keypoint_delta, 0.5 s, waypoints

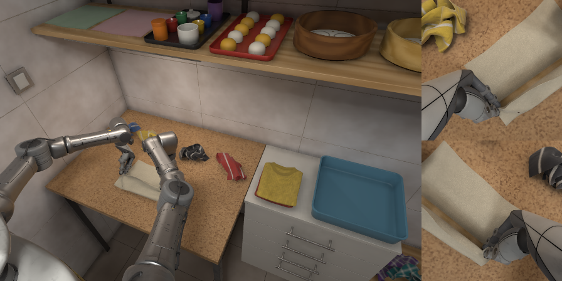R -272 962 705, -28 63 -73, 23 78 58, 0, tips 17 44 135, 26 55 136, 6 50 135, -11 47 60. L -487 962 802, -35 63 -69, -28 -78 -56, 0, tips 18 -46 135, 27 -59 137, 7 -52 133, -11 -47 60. Base. Camera 1806, -4 69 72, 100 5 0

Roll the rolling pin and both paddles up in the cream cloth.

R502498504504514509505512511t503520492i496489496m500492496r500500500 L501498505505514509506512510t502481492i496513495m499502498r500500500 B500500500
